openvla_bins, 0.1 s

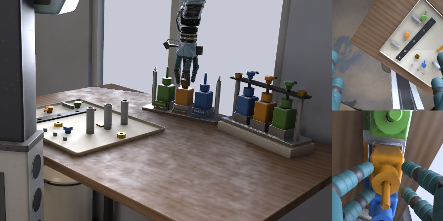R 70 -111 1659, -6 96 28, 39 -24 89, 32, tips 18 -24 131, 19 24 131, -19 24 131, -19 -24 131. L -472 -443 1531, -6 96 28, 99 8 -7, 112, tips 19 66 131, 19 -66 131, -19 -66 131, -19 66 131. Base. Camera 478, 6 -96 -28

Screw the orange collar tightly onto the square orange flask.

128 128 128 128 128 128 56 128 133 128 128 123 128 128 124 128 128 132 128 128 128 128 128 128 128 255 128 128 128 128 128 128 128 128 128 128 128 128 128 128 128
